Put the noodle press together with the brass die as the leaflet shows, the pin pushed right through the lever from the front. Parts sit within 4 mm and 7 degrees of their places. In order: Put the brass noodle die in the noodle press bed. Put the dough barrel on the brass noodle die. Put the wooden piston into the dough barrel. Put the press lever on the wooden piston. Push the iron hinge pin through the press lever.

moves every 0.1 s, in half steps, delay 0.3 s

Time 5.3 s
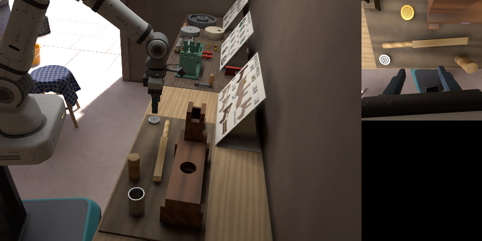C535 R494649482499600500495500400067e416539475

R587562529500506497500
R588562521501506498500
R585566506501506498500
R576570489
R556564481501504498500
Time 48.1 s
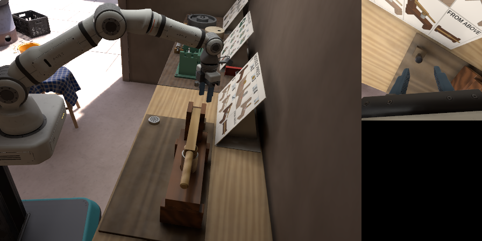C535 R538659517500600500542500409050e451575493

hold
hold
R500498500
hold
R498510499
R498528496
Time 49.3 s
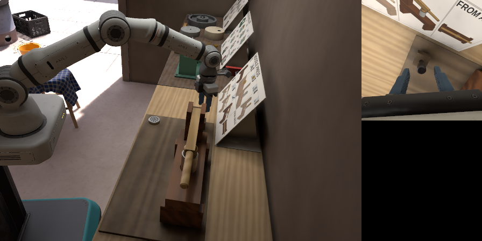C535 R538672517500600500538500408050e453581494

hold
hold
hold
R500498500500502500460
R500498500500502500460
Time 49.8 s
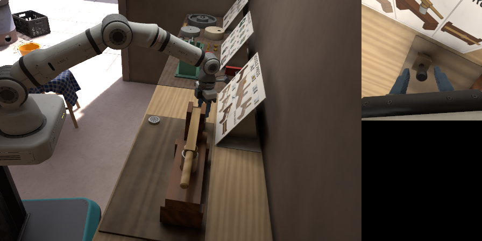C535 R538677517500600500538500408050e454582495

R500500500500500500460
hold
R498500499500500500460
hold
R500498500
R500498500
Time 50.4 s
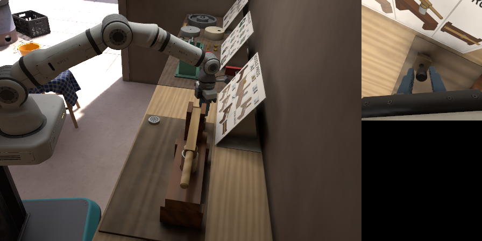C535 R538677517500600500538500407022e454582495

hold
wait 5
R498474499
R500452500
R500438500
R498440499
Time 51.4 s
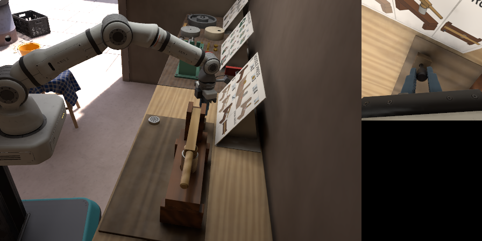C535 R538675517500600500538500407021e454582495

R498442499
R498448499
R500468500
hold
hold
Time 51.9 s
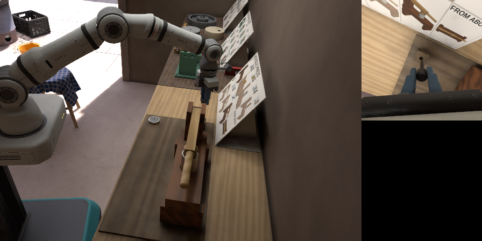C535 R538659517500600500538500407021e451576494

hold
B499500500
B491500500
B479500500
B470500500
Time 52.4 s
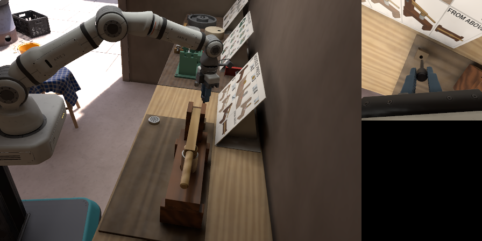C535 R538659517500600500538500407021e450576494

B471500500
B481500500
hold
hold
hold
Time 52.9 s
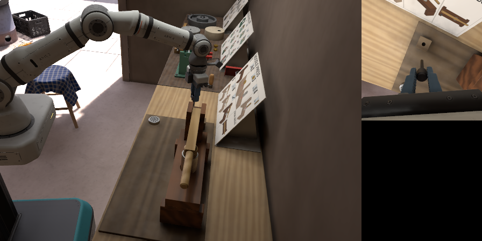C535 R526658516500600500538500407021e439575492

hold
hold
hold
R489496494505502491500
R477492487509506479500
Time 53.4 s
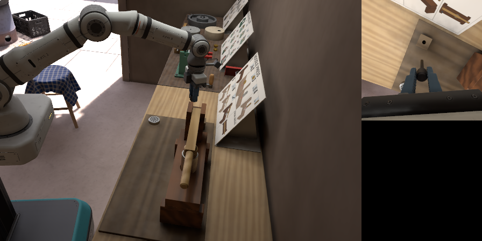C535 R526659516500600500538500407021e438576492

R460486476515510468500
R451482469518514461500
R446480462518516455500
R444478461516516454500
R444480461513516454500
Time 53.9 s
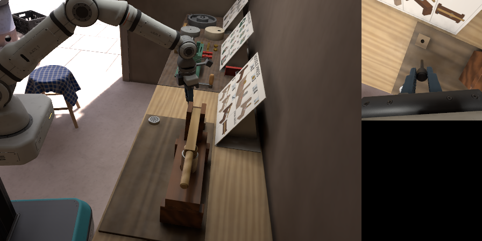C535 R519657511521597508532501405021e425557487

R450478460512516453500
R454476458510516452500
R455476457510516452500
R459476455507518452500
R463474453506518451500
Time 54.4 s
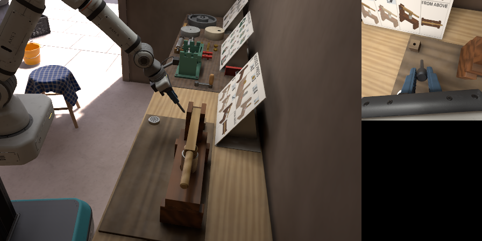C535 R506651501561578513518503402021e404539479

R469472452504518450500
R472472452501516450500
R477474449499518450500
R482474445499518450500
R491476441497518452500
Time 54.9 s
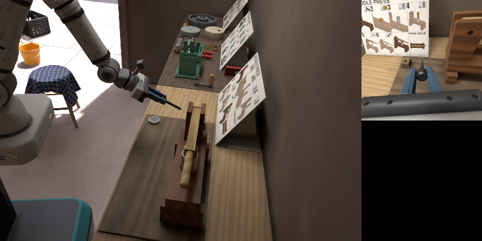C535 R496644488590544504504502400021e399536477

R496480441495518455500
R501486450495514465500
R504490463496512476500
R505494478498508486500
hold
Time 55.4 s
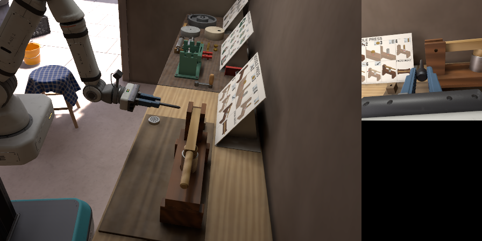C535 R493639474599507489489500401021e412544477

hold
R500500500
R500500497
R503498487
R507496475
R510496472500498497500
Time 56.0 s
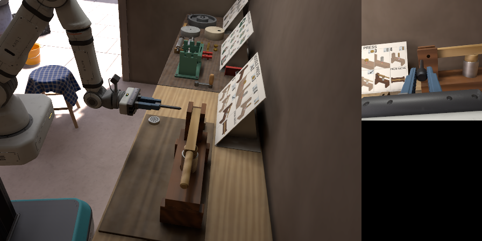C535 R494639471599500486486500401021e415547477

R510496477
R512498484
R513496490
R516498492
R518498497
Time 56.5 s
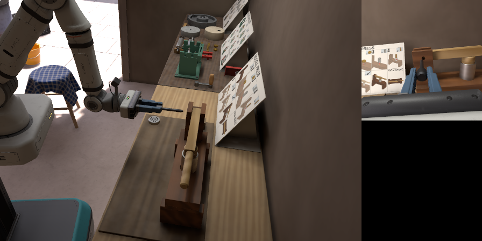C535 R496638466599499487487500401021e416547472

R520500498
R520500498
R521500499
R520500498
R520498498
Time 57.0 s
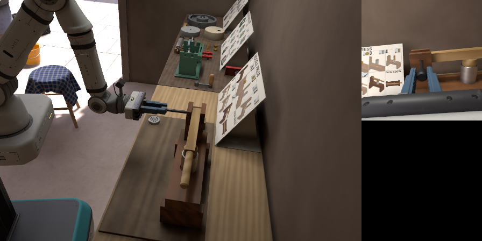C535 R501638464599499487487500401021e417548471

R521498496
R524498496
R525498497
R527498496
R527498496
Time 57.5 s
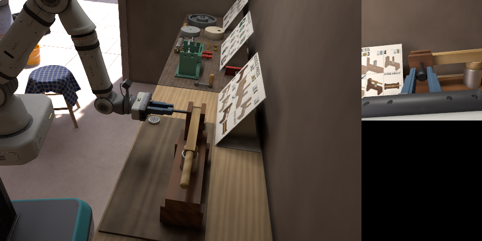C535 R507638463599499487487500401021e419549471

R527500496
R525500497
R521498496
R517498498
R511498499
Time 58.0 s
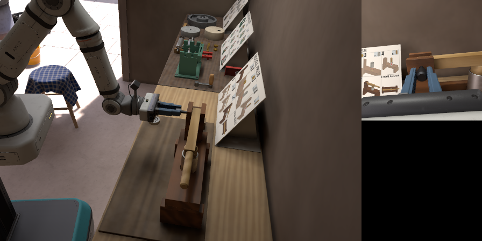C535 R514638463599500487487500401021e421551470

R510498500
R506498499
hold
hold
R500500500500500500529
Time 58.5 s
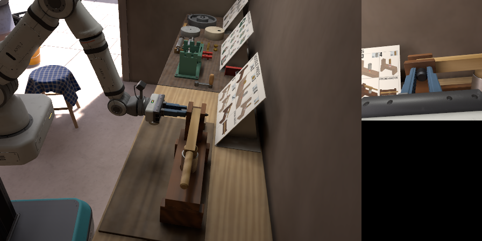C535 R517638462599500487487500401021e422552470

hold
hold
hold
hold
hold
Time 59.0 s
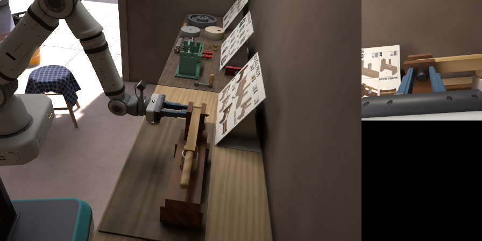C535 R517638462599500487487500401039e422551470

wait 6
R480498502
R461494504
R443480508
R435466507
R441450507
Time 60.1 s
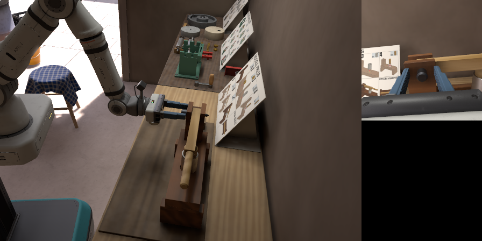C535 R513638463599500487487500401050e420550470

R455442505
R472448503
R486462502
R494480501
hold
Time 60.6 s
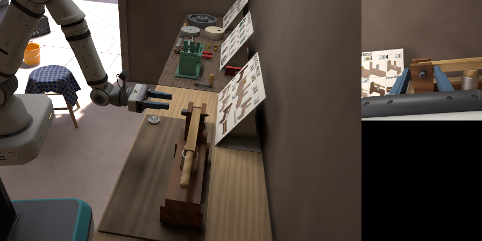C535 R501627464599500487487500401050e405539471

hold
hold
hold
hold
hold
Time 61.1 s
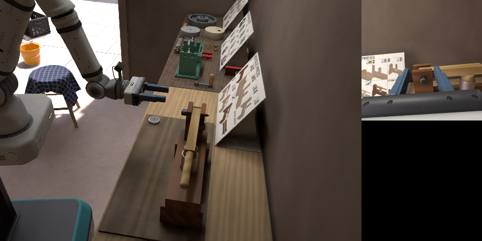C535 R500623464599500487487500401050e402538471

hold
hold
hold
hold
hold
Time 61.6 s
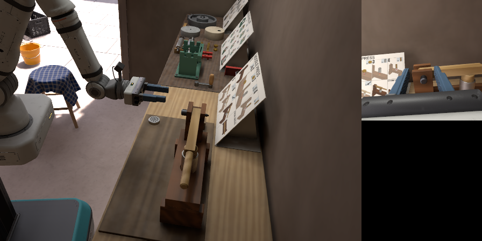C535 R500623464599500487487500401050e402538471

done
